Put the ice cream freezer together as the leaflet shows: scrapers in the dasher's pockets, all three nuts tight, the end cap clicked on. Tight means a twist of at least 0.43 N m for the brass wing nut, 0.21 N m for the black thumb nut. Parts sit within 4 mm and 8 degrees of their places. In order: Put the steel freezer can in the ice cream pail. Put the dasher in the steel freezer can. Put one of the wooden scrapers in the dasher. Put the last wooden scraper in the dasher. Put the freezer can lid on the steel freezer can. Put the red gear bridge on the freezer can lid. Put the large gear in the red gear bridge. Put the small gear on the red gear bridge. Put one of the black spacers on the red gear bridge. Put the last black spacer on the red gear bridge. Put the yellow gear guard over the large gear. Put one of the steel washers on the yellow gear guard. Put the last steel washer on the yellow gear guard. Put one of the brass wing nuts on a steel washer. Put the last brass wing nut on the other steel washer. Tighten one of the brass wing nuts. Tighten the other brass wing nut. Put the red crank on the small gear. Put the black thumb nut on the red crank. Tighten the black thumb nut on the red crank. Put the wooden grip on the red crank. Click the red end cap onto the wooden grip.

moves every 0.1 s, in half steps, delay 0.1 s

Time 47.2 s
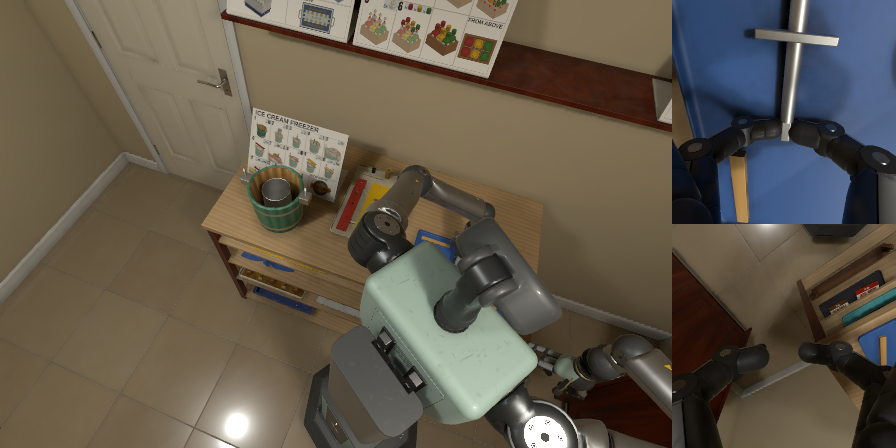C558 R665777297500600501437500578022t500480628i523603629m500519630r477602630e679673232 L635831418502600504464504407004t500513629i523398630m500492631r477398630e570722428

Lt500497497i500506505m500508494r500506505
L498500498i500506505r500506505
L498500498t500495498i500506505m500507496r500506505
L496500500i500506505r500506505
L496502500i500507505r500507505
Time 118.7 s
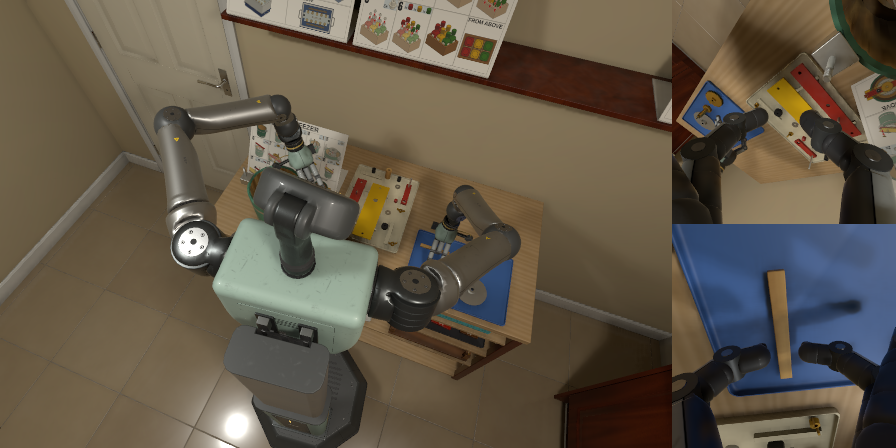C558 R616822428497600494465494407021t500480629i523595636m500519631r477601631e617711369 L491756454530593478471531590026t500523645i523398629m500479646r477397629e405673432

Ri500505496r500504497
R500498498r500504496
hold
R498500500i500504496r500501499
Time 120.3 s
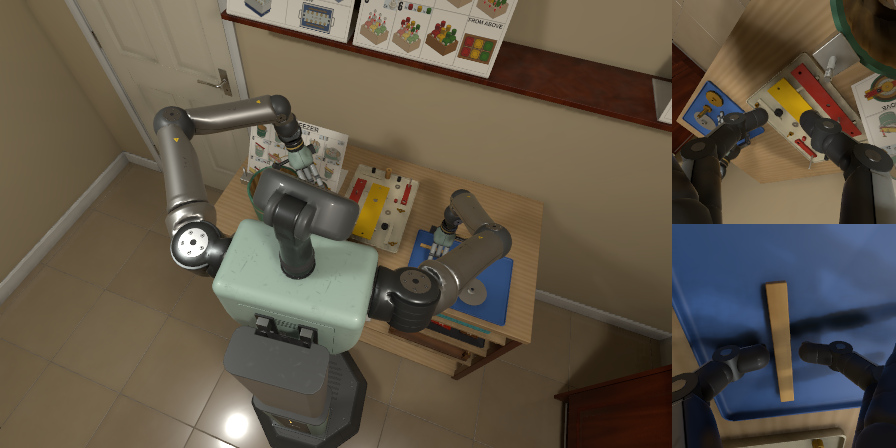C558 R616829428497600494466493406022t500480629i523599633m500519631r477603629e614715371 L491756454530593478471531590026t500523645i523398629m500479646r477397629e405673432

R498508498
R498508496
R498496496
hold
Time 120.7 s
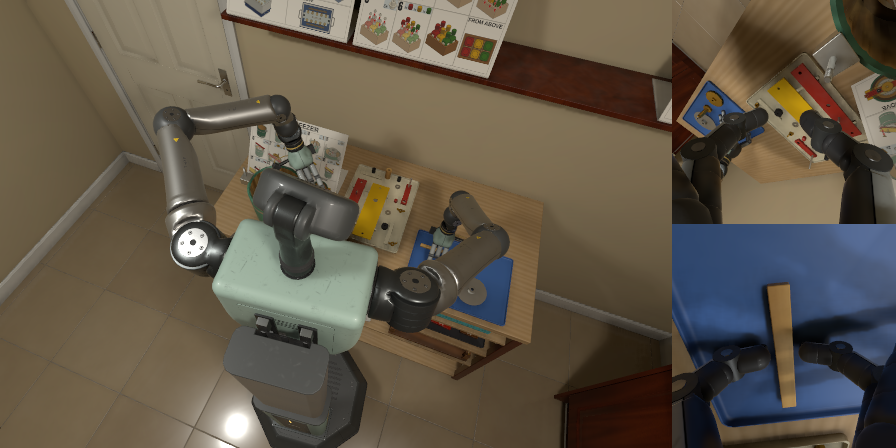C558 R616830428497600494466494406021t500480628i523599633m500519631r477603629e613715371 L490756454530593478471531590026t500523645i523398629m500479646r477397629e405673432

hold
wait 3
Rt500501500m500498500
Rt500505500m500495500
hold
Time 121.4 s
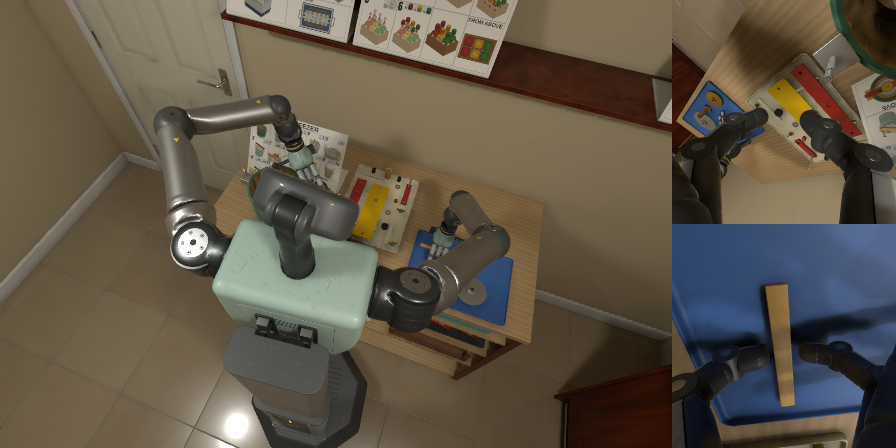C558 R616830428497600494466493406019t500481629i523599633m500517631r477603629e613715371 L491756454530593478471531590026t500523645i523398629m500479646r477397629e405673432

Rm500495500
Rt500503500m500495500
Rt500503500
Rt500499500m500499500
R498500498t500500499i500502498m500497498r500497503
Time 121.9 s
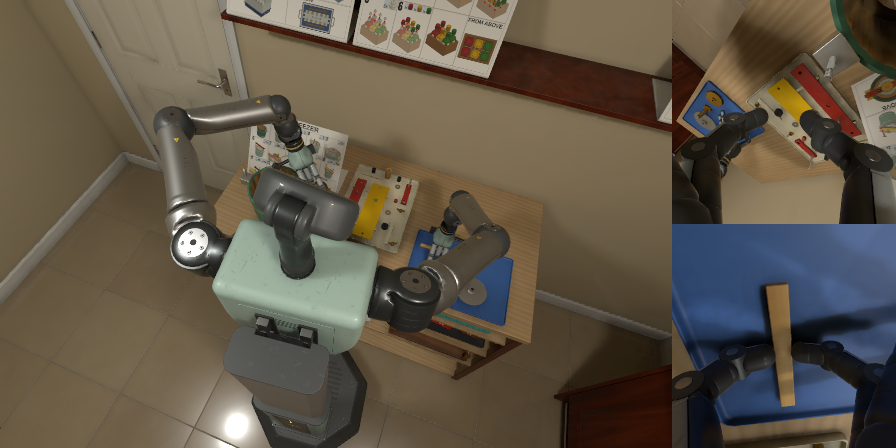C558 R616830428497600494466493406011t500484629i523599633m500513631r477603629e613715371 L491756454530593478471531590026t500523645i523398629m500479646r477397629e405673432

R498502498i500500499r500494505
Rt500502499i500499501m500496498
hold
R498500496i500501499r500495503
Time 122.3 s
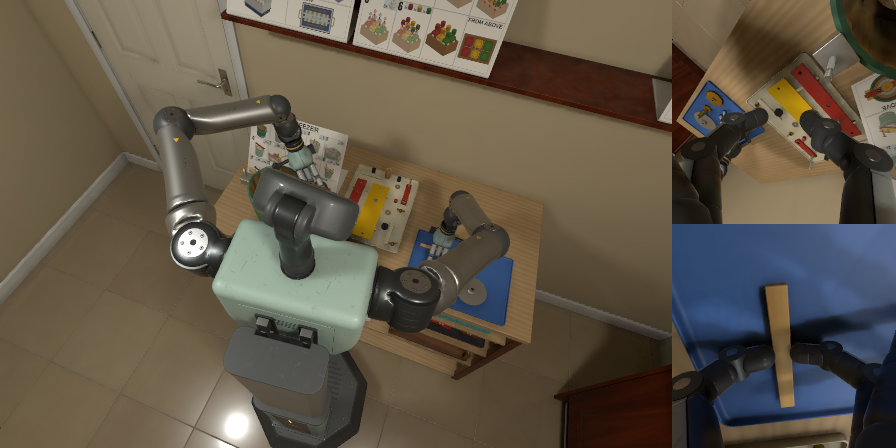C558 R616830428497600494466493406010t500484628i523596635m500512630r477597634e613716372 L491756454530593478471531590026t500523645i523398629m500479646r477397629e405673432

Rr500495503
hold
R500502496i500498502r500497502
Ri500496503
hold
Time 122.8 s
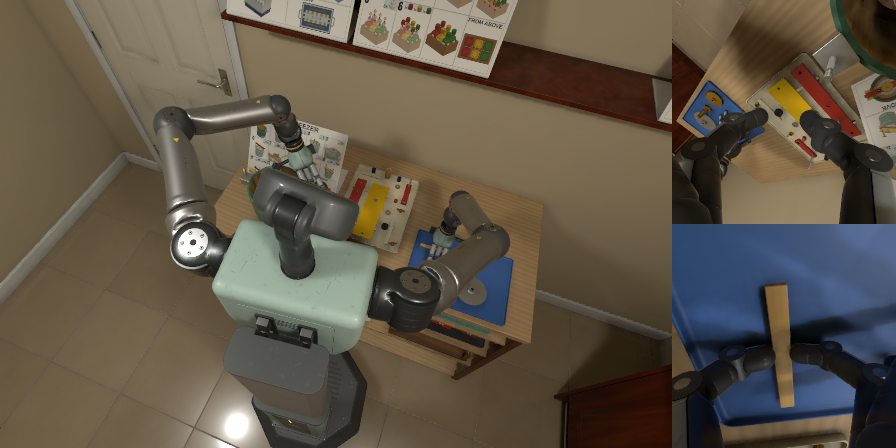C558 R616830428497600494466494406010t500484628i523596635m500512630r477592637e613716371 L490756454530593478471531590026t500523645i523398629m500479646r477397629e405673432

Ri500499501
hold
R498498498
R498494498i500502499
R500490496
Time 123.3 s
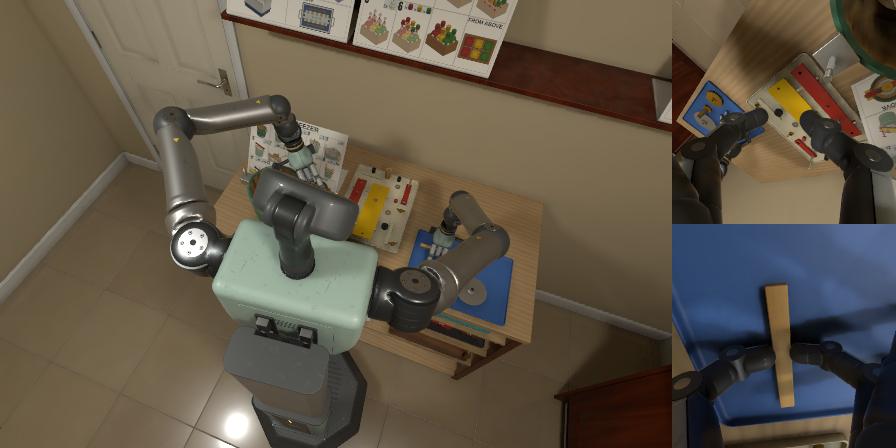C558 R616830428497600494466493406010t500484628i523594636m500512630r477591638e613716372 L491756454530593478471531590026t500523645i523398629m500479646r477397629e405673432

R500484496
R498476498
R498470498t500502499
R498468498
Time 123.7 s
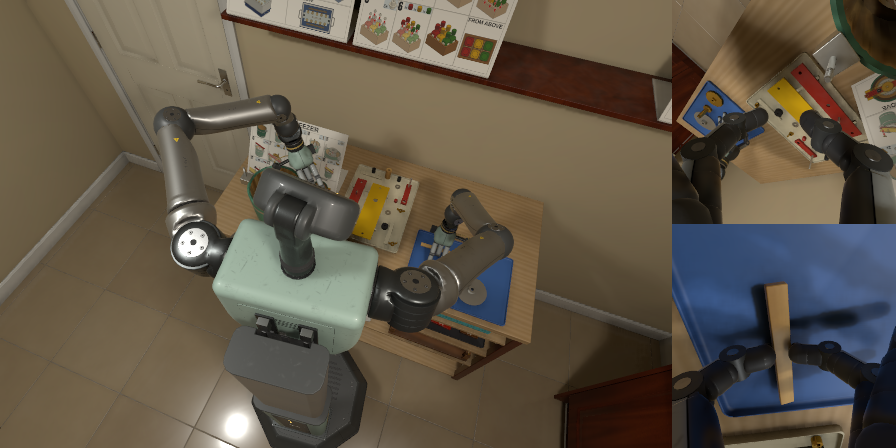C558 R616826428497600494466494406009t500484629i523594636m500511630r477591638e615713370 L491756454530593478471531590026t500523645i523398629m500479646r477397629e405673432

R500478498
hold
R498498498
hold
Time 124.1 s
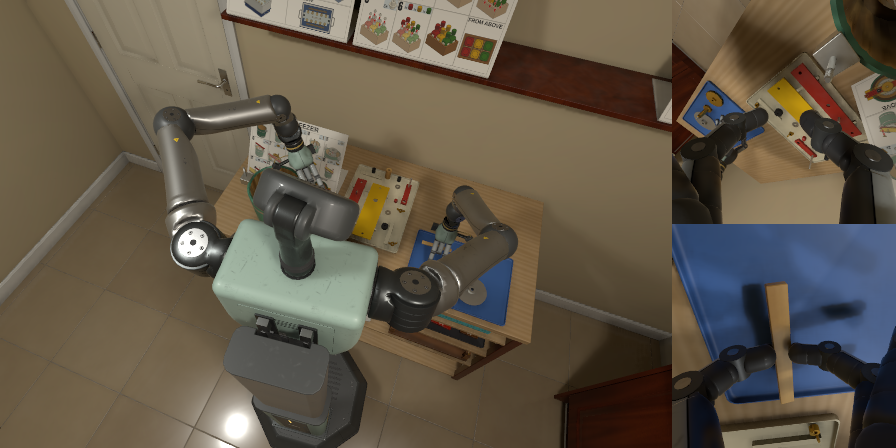C558 R616823428497600494466493406008t500485628i523594636m500511630r477591638e616712370 L491756454530593478471531590026t500523645i523398629m500479646r477397629e405673432

hold
hold
R474476500508494508500 L522490482498482494500
R450452503516488518500 L550482467498464488500
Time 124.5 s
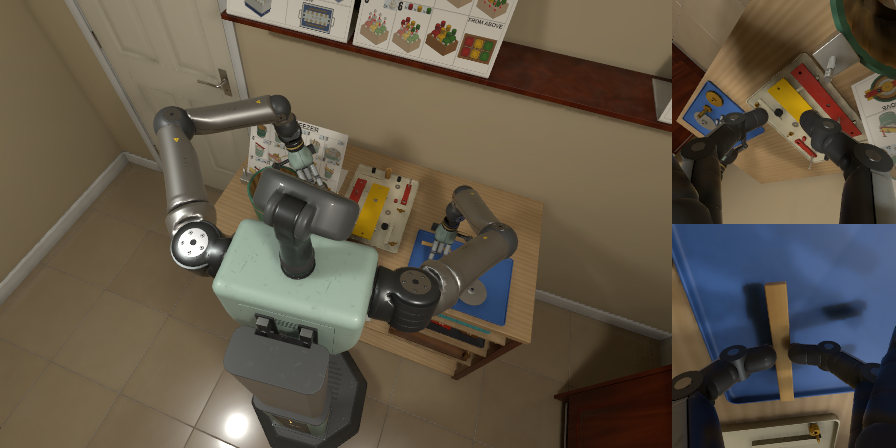C558 R614822429495600496468495405008t500485628i523594636m500511630r477591638e618711367 L493756453533592479466532588026t500523645i523398629m500479646r477397629e404674431

R436436501520486526500 L565476455498452484500
R424430501522484530500 L577472447498444482500
R422428505522482532500 L579472447500444480500
R420428507522482534500 L583472449502442478500e514512506
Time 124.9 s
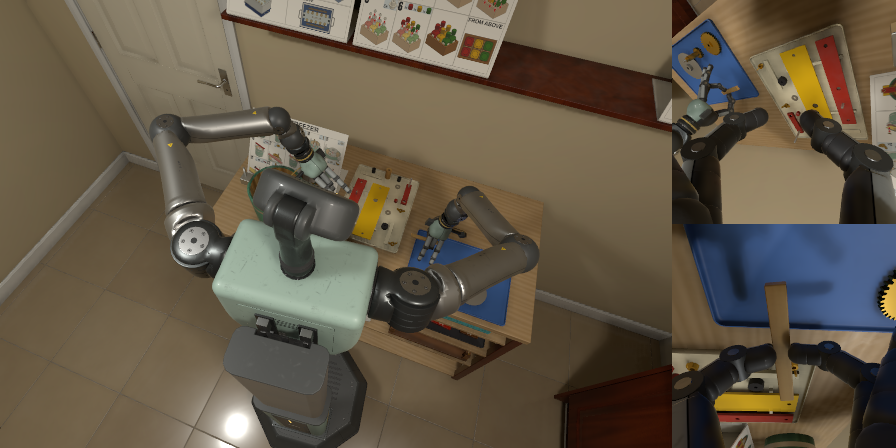C558 R598807430474596510480505402008t500485628i523594636m500511630r477591638e626706355 L510750442550587495439539569026t500523645i523398629m500479646r477397629e401680431

R422430509520482534500 L581472449504442480500
R422430509520482534500e512486476 L581472447504442480500
R422430507520482534500e508488482 L577474449506446482500
R420428507520482536500 L571476453508452484500
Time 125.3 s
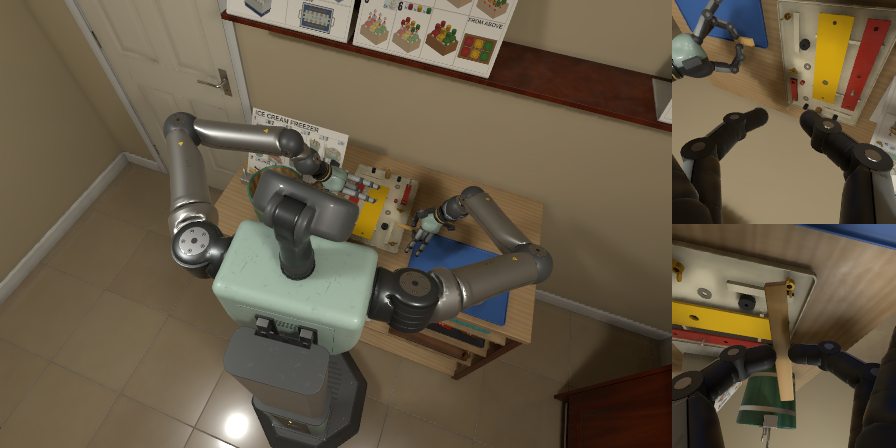C558 R580791432450584519491517402008t500485628i523594636m500511630r477591638e629703348 L528744432558579521421547539026t500523645i523398629m500479646r477397629e415678435

R422430507516482536500 L548482467506468490500
R420430507516482536500 L524490482504482494500
R416430509516482536500 L504494494502492496500
R418432509516482536500 L494498498
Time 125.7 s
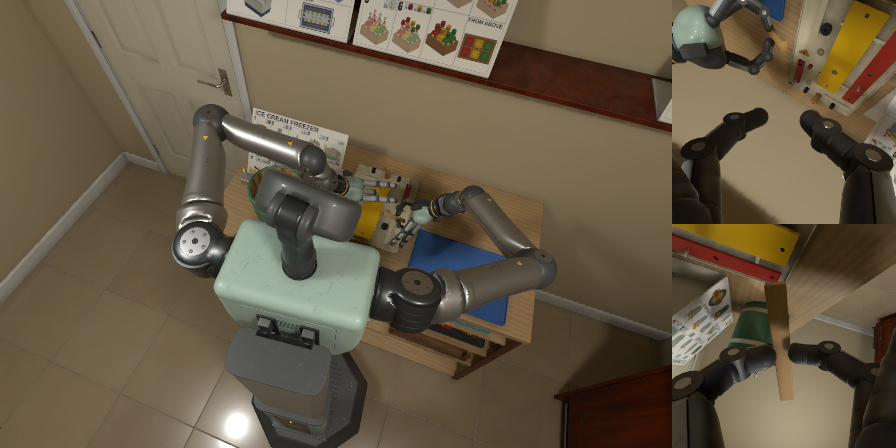C558 R562775434427565520498528404008t500485628i523594636m500511630r477591638e629704347 L536742428557575534418550528026t500523645i523398629m500479646r477397629e428675436

R422434509514482536500
R432440507512484532500
R456462503508490522500
R474478500504494512500
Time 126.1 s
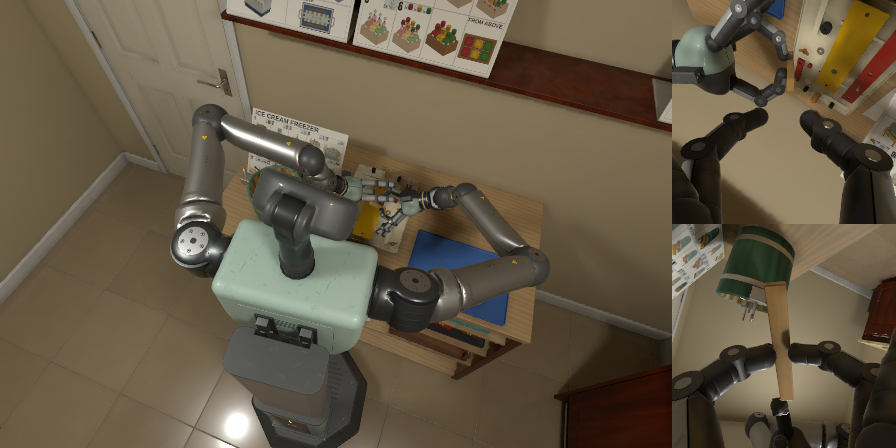C558 R548763435412545516502537407008t500485628i523594636m500511630r477591638e628707349 L535742428558575533418551528026t500523645i523398629m500479646r477397629e428675436

R488490498
R494496498500500502500
hold
hold
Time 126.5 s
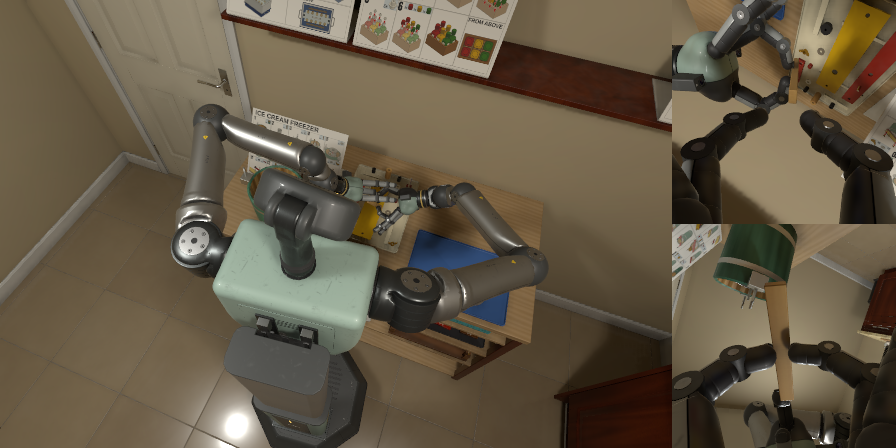C558 R547762435411543515502537407008t500485628i523594636m500511630r477591638e627708350 L535742428558575533418551528026t500523645i523398629m500479646r477397629e428675436

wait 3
R496500500
hold
hold
R498498498
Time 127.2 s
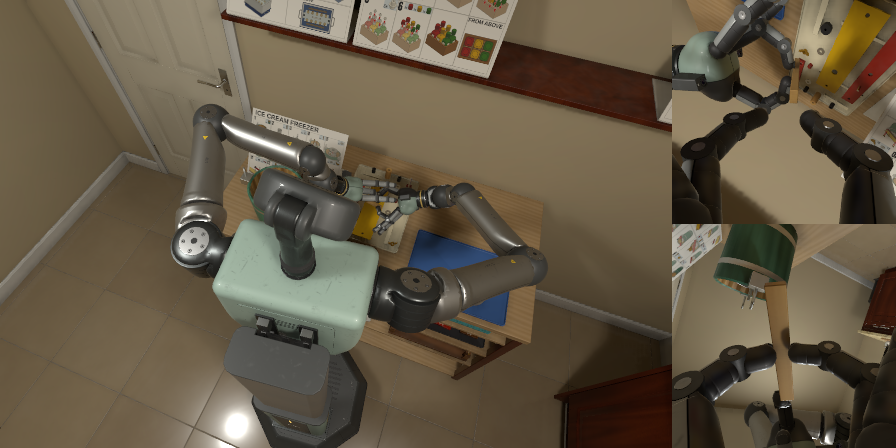C558 R547762436411543515502537407008t500485628i523594636m500511630r477591638e627708350 L535742428558575533418551528026t500523645i523398629m500479646r477397629e428675436

hold
L498506498500500498500t500496499m500503500
L500518498498498494500i500501501r500501501
L502524500498498494500t500494498i500504503m500506498r500505505
L504526502498500494500t500498500i500499500m500501500r500499500
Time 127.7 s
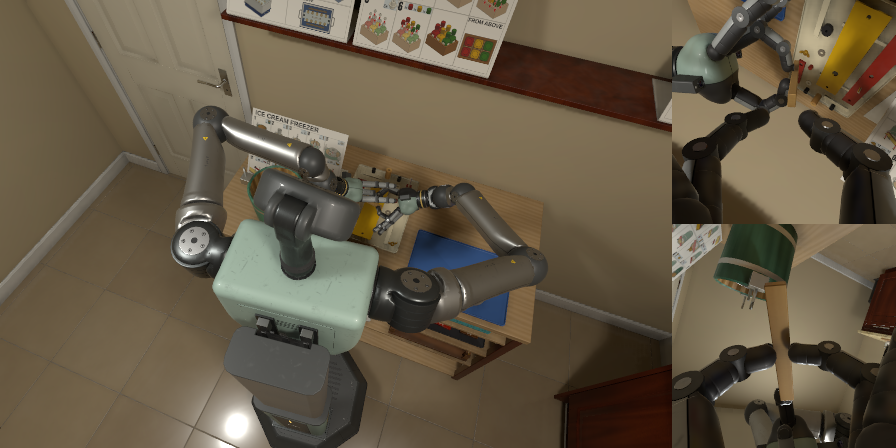C558 R547762436411543515502537407008t500485628i523594636m500511630r477591638e627708350 L536744428559574533419552527022t500521645i523398629m500481646r477397629e428677437

L508524506500500496500t500499500i500499500m500502500r500500499
L510522506t500497499i500503502m500504499r500501501
L508516504t500501500i500501500m500499500r500499499
Li500499499m500499501r500496496
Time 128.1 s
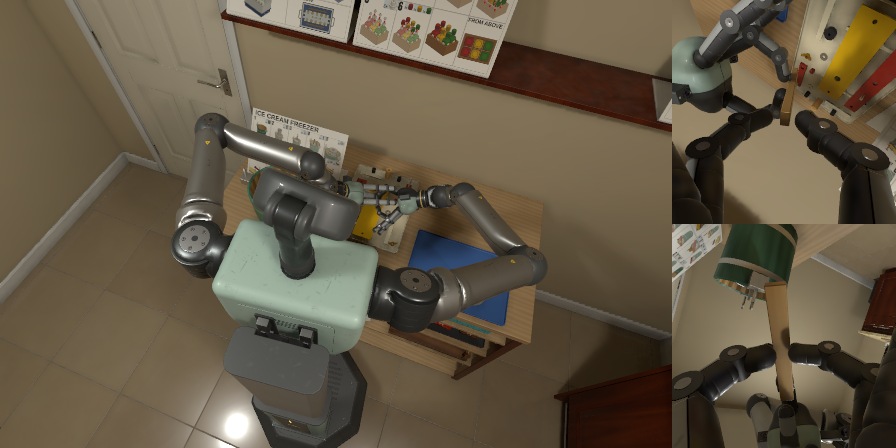C558 R547762436411543515502537407008t500485628i523594636m500511630r477591638e627708350 L538750430560573533420554526015t500518644i523400632m500485645r477401632e428684437

L498500498t500502501i500498498r500496497
Lr500497497
Lt500498500i500496497m500502500r500498498
Lt500496500m500505500
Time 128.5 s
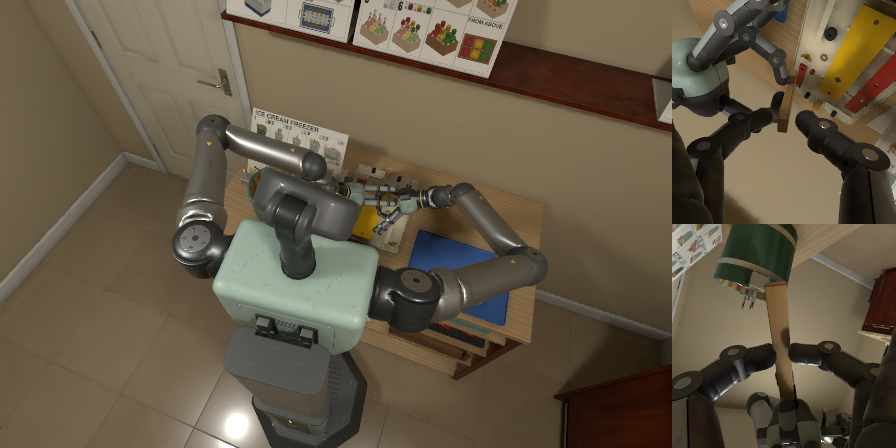C558 R547762436411543515502537407008t500485628i523594636m500511630r477591638e627708350 L538751430561572533420555526019t500519645i523403634m500483647r477398630e428684437

Lt500495500
Lm500505500
Lt500496500m500505500
Lt500496500m500505500
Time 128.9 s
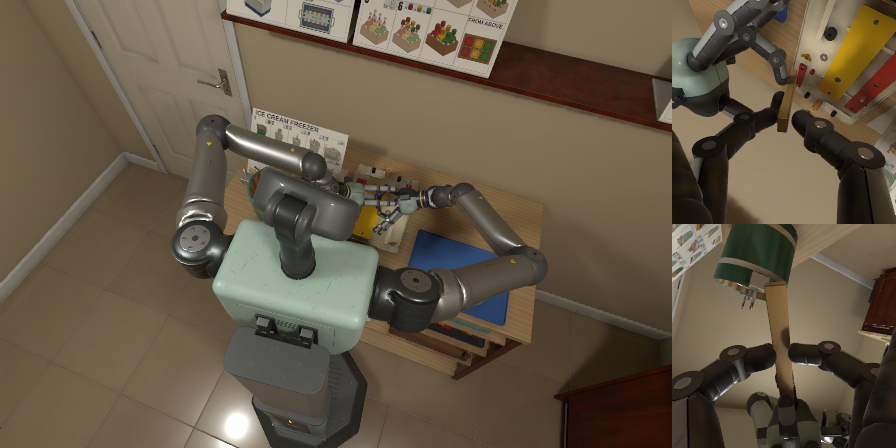C558 R547762436411543515502537407008t500485628i523594636m500511630r477591638e627708350 L538751430561573533420555526009t500515645i523399631m500488647r477398629e428684437

Lt500496500m500505500
Lt500499500m500501499
Lt500497499i500499499m500506497r500502502
Lt500497498i500502502m500507496r500506505
Lt500496498i500504504m500508497
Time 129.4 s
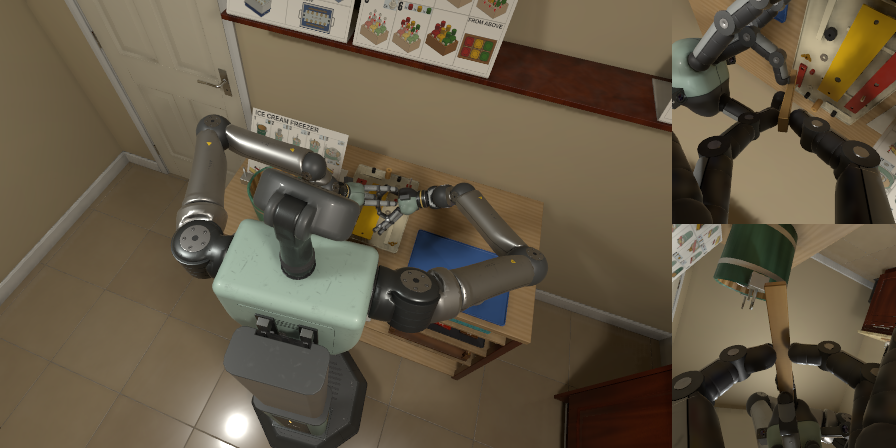C558 R547762436411543515502537407008t500485628i523594636m500511630r477591638e627708350 L538751430561572533420555526005t500513645i523400631m500490646r477398630e428684437

Li500505504r500506505
Lm500507498r500506505
Li500503503r500506505
Li500504503r500504503
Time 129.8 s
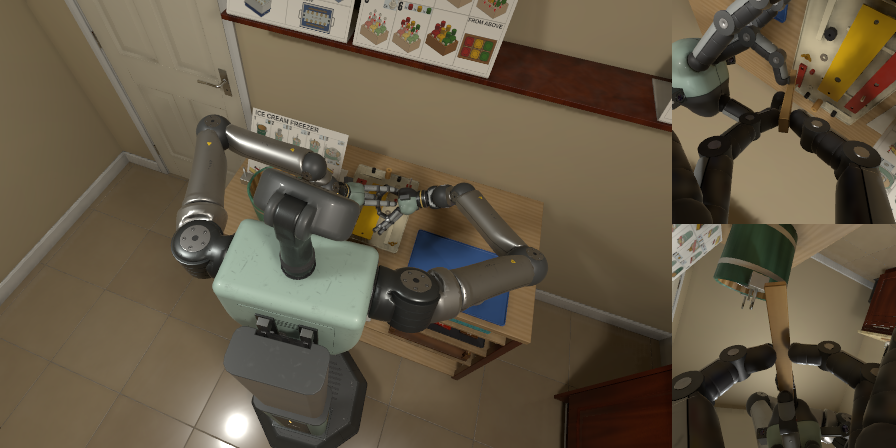C558 R547762436411543515502537407008t500485628i523594636m500511630r477591638e627708350 L538751430561572533420555526004t500513645i523405635m500491646r477405636e428684437

Li500502502r500501500
Ri500501499m500499500
Rt500501500
Rt500499500i500501500m500501500
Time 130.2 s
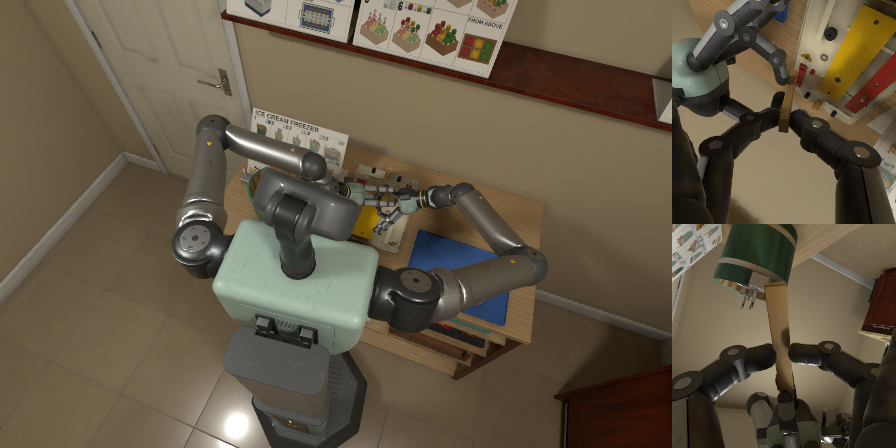C558 R547762436411543515502537407008t500485628i523593637m500511630r477591638e627708350 L538751430561572533420555526004t500513645i523408638m500491647r477411640e428684437

hold
Rt500498500m500502500
Rt500496500i500504497m500505500r500505497
Rt500494500i500506495m500508500r500508495
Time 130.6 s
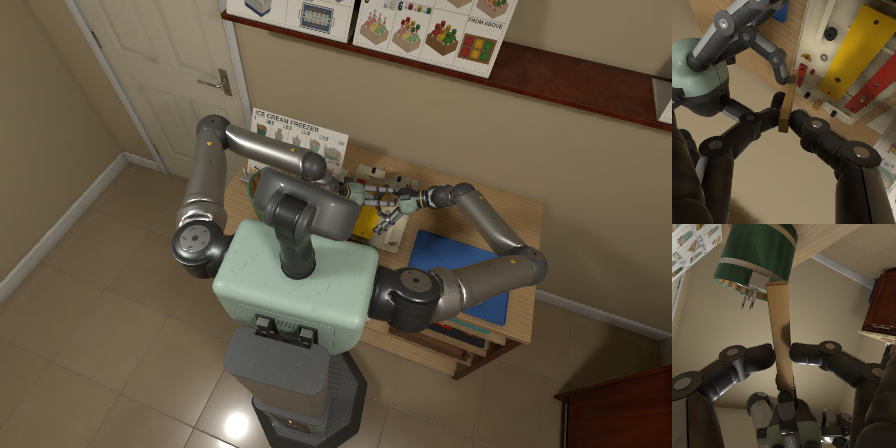C558 R547762436411543515502537407011t500484629i523594636m500512630r477591638e627708350 L538751430561572533420555526004t500513645i523407637m500491647r477412640e428684437

Rt500496500i500507495r500509494
Rt500497500r500506495
Ri500504497r500504497
Rr500503497
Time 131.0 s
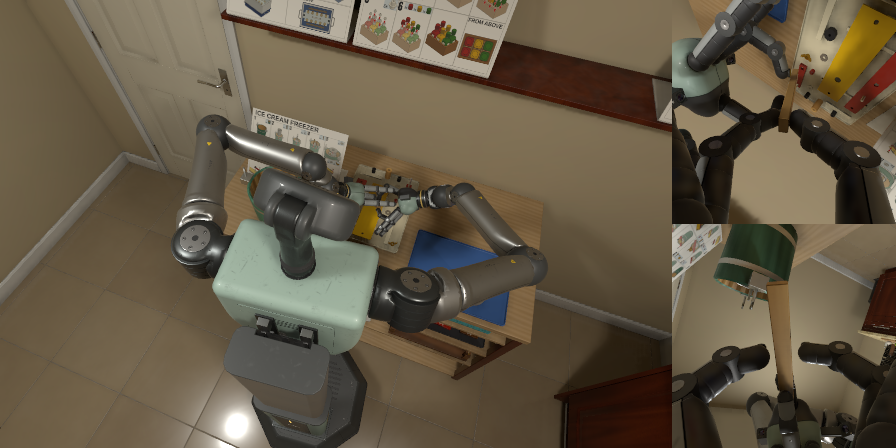C558 R547762436411543515502537407022t500479628i523601631m500519630r477599632e627708350 L538751430561572533420555526004t500513645i523407637m500491647r477412640e428684437

hold
Rr500502498
hold
hold
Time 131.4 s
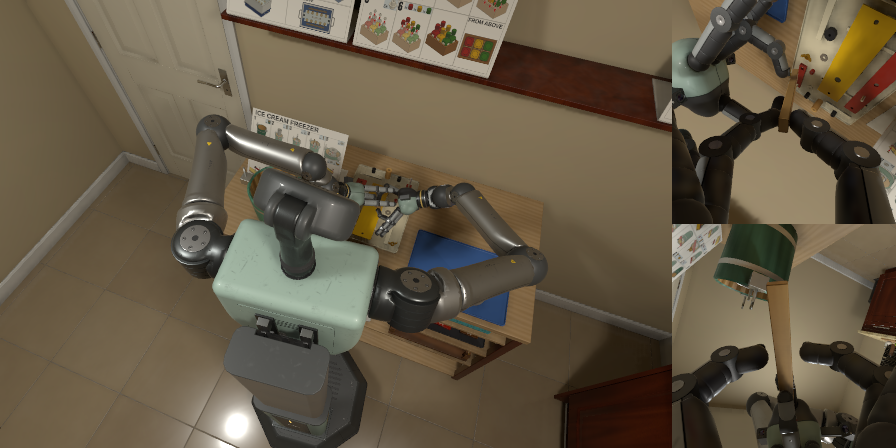C558 R547762436411543515502537407023t500479628i523602630m500520630r477602629e627708350 L538751430561572533420555526004t500513645i523407637m500491647r477412640e428684437

R526484492 L468498500498488504500
R556476485500500496500 L434496505494476510500e494470498
R576488475496502486500 L414490505490468512500e486452494
R584508465494502478500 L402488505488462514500e486446492
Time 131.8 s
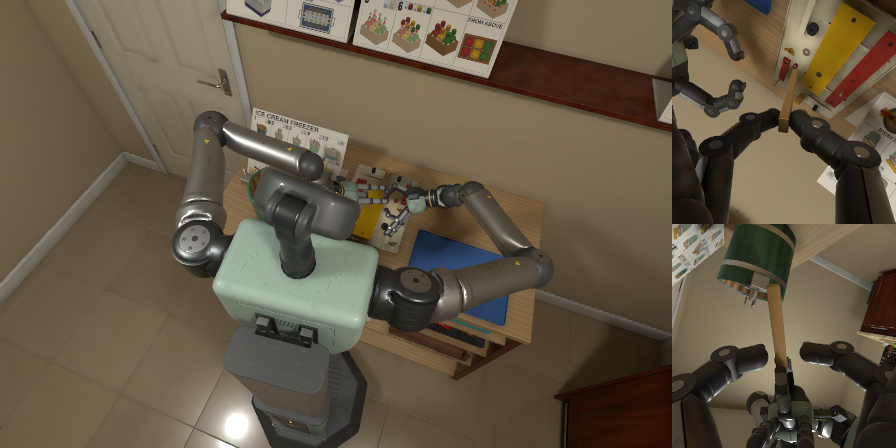C558 R558760433414548516503536407023t500479629i523602629m500520630r477602629e630703345 L527750431551577538414551511004t500513645i523407637m500491647r477412640e426678437

R585526459492502474500 L398480507486460514500e484422484
R581536457492502472500 L398474509484460514500e478394472
R579544455492502470500 L394478515484458512500e466396464
R575546455492502470500 L396486521484458510500e454432467
